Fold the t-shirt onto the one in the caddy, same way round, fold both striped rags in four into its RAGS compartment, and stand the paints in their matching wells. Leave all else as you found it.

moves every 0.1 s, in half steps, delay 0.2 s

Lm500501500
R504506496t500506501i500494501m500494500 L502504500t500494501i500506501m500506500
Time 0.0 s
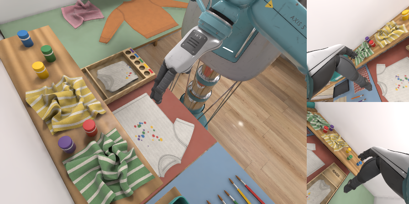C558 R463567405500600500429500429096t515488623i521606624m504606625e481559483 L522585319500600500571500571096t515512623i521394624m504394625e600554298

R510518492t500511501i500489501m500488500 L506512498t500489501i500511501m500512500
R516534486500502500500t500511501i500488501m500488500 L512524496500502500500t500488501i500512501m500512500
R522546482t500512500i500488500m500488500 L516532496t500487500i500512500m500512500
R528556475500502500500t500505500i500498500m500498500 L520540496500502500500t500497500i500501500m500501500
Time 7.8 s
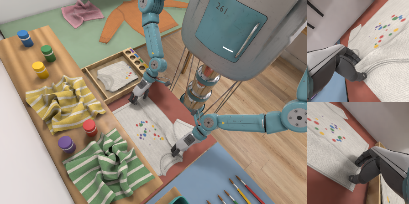C558 R507710383500600499420499440043t515516624i521573625m504573625e514622458 L555710318500600500579500561041t515482624i521426625m504427625e627613317

Rt501505500i500495500m500496500 Lt500495500i500505500m500504500
R500504502t500505500i500495500m500496500 Lt500495500i500505500m500504500
Rt500505500i500495500m500496500 L504506500t500495500i500505500m500504501
R498506502t500505500i500494500m500496500 Lt500495500i500505500m500504501
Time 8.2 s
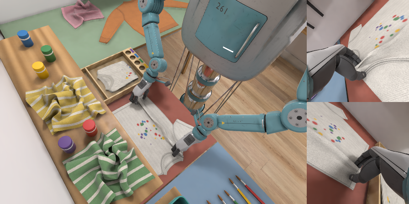C558 R508710383500600499420499440033t515519624i521567625m504567625e514622458 L555710318500600500579500561032t515478624i521432625m504432625e627613317

Rt500505500i500494500m500496500 Lt500495500i500505500m500504500
Rt500506500i500494500m500496500 Lt500495500i500505500m500505500
Rt500506500i500494500m500496501 Lt500495500i500506500m500505500
Rt500506500i500494500m500496501 Lt500495500i500506500m500505500
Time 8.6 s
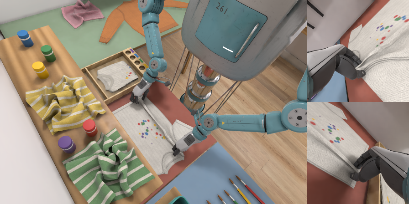C558 R507710383500600499420499440023t515524625i521561626m504562625e513622458 L555710318500600500579500561022t515473625i521437626m504437625e627613317

Rt500506500i500494500m500495500 Lt500495500i500506500m500505500
Rt500506500i500493500m500494500 Lt500494500i500506500m500505500
Rt500506500i500493499m500495500 Lt500494500i500506500m500505500
Rt500507500i500493498m500495500 L504506500t500493499i500507499m500505500
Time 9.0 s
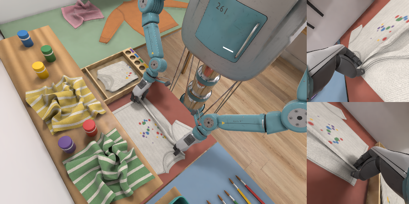C558 R507710382500600499420499440011t515530625i521555626m504557625e513622458 L555710318500600500579500561010t515469625i521443626m504443625e627613317

R500506502t500508499m500494499 Lt500493499i500507498m500505500
Rt500503499m500494500 L502506500t500496499i500507498m500506499
Rt500506499i500498500m500499500 Lt500497499i500502499m500506499
Rt501516495i499491497m500497498 Lt500491498i500505499m500502499
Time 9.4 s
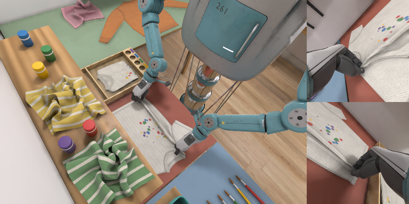C558 R508710383500600499420500440003t515533625i521550626m504551626e513622458 L556710318500600500579500561003t515466625i521448626m504447626e627613316

R500504504t503527490i498485493m501494495 Lt501480493i499511495m500505497
Rt504533485i497480490m501491494 Lt503470488i498518492m501508495
R498506502t504532486 Lt503467486i497520490m501510494
hold
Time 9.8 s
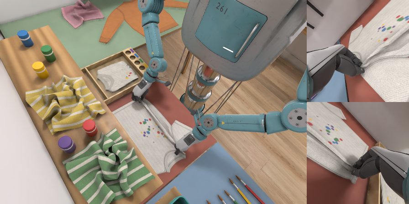C558 R508710383500600499420500440000t515535625i522549625m505549625e513622458 L555710318500600500579500561002t516466625i522449626m504449626e627613316

hold
hold
hold
hold
hold
hold
hold
R498506502
hold
hold
hold
hold
hold
hold
hold
L502506500
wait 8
R496498498 L500500498
R492492496 L496494496
R486482492 L490484492
R484474490 L488474488
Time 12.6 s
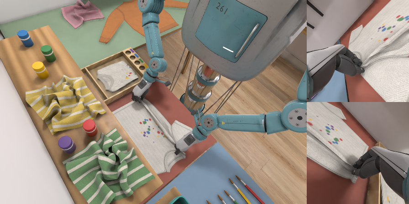C558 R507710383500600499420500440000t515536625i522549625m505549625e513622458 L556710318500600500579500561001t516465625i522448626m505449625e627613316

R484468488 L488466486
R486464488502498500500 L486464488i496521490
R486462490 L488464490
R488462492 L490462490
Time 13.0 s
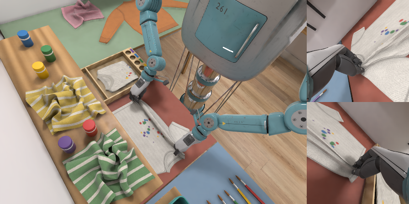C558 R504705381500600499420500440000t515536625i522549625m505550625e511620458 L553705316500600500579500561001t516465625i522448626m504449625e627610314

R492462494 L494462494500502498500e500476478
R494462498502500498500 L496462496e500476478
R496462498 L498462496e504476480
R496460498502500498500 L498460496502500498500
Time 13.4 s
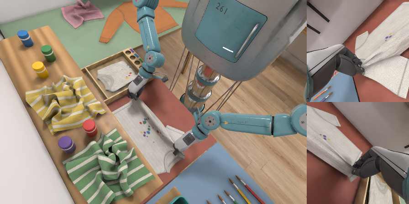C558 R502696379500600500421500439000t515536625i522549625m505550625e507618459 L551696314501600500580499560001t516465625i522448626m504449625e627606310

R496458498502500496500e478482502 L498458496502500496500
R498458500 L498458498504500496500
R496458500504500498500 L498458498
R498460500504500498500 L498458498502500498500
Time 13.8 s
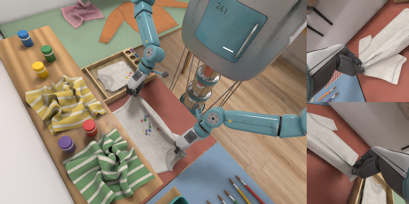C558 R501688378502600502421503439000t515536625i522549625m505550625e503615460 L550688314502600501580498560001t516465625i522448626m504449625e628601305

R498458498502500496500 L498458498502500496500
R498458498502500496500 L498458496502500496500
R498458500 L498458498
R498458500502500498500 L500458498502500498500
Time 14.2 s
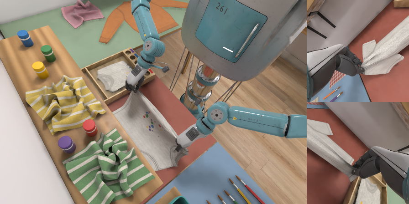C558 R501679378504600503421505439000t515536625i522549625m505550625e500612461 L550679314504600503580495560001t516465625i522448626m504449625e629597302

R498458500504500498500 L500460500502500496500
R500460500504500498500e484484494 L500460500502500496500e498474486
R500460500502500496500 L500460500504500496500e498472486
R500460500502500496500 L500460500
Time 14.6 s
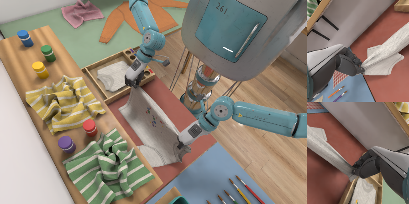C558 R501669378506600505421508439000t515536625i522549625m505550625e497609461 L550670313506600504580492560001t516465625i522448626m504449625e630592299

R502462502504500496500 L504460502502500496500
R504462504 L506460504502500496500
R506460506502500498500 L506460504502500496500
R508460506502500496500 L508462506504500496500
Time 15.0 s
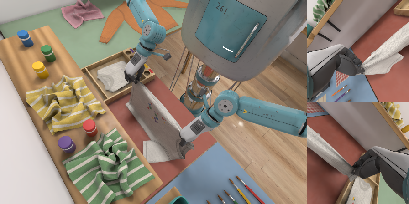C558 R501661378508599507421511440000t515536625i522549625m505550625e494606461 L550661314509599506579489560001t516465625i522449626m504449625e630587297

R510462508504500496500 L510462506
R512462510 L512462508502500498500
R512462510502500498500 L512462510502500496500
R512462510504500496500 L514462510502500496500e502476492
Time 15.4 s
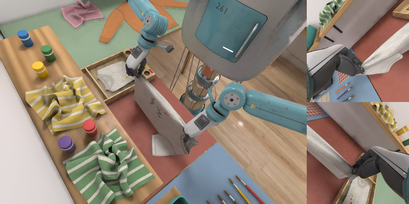C558 R503652380511599508421514440000t515536625i522549625m505550625e493604460 L552653315511599508579486560001t516465625i522449626m504449625e632583295

R514462512504500496500 L514462510502500496500
R516462512502500496500 L514462512504500496500
R516462514502500496500 L516462514504500496500
R516464514504500496500 L518464514502500496500
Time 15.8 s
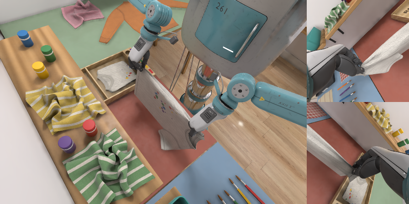C558 R506644382513599510422517440000t515536625i522549625m505550625e491603459 L555644317513599509579484560001t516465625i522449626m504449625e633579294

R516466512e490490488 L516466512502500496500
R516470512502500498500 L514470510
R512476510502500498500 L512476508502500498500
R508484506 L510482508
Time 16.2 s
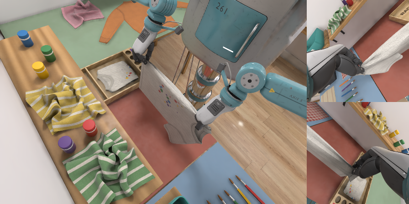C558 R509636385515598512422519440000t515536625i522549625m505549625e490601458 L559637320516598511578481559001t516465625i522449626m504449625e634576293

R504492504
hold
hold
hold
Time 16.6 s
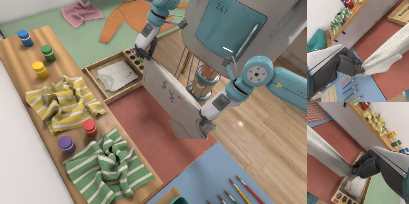C558 R512633386516598512422520440000t515536625i522549625m505549625e489600457 L561633322516598512578480559001t516465625i522449626m504449625e635574292

L500500500
hold
hold
hold
